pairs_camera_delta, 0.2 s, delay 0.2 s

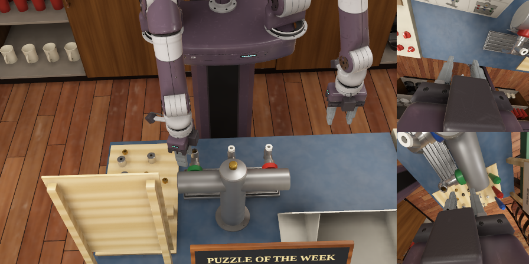R -39 70 1334, 7 63 77, -27 76 -60, 33. L 399 -39 1326, 5 64 77, -100 2 5, 44. Base. Camera 1326, -5 -64 -76

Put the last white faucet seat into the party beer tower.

R: position x=-91 y=+38 z=-1 rotation rx=+0.9 ry=+12.3 rz=+17.7 | L: position x=-1 y=+0 z=+0 rotation rx=+0.0 ry=+0.1 rz=-0.1 | base forward=+0 left=+0 turn_left=+0.0
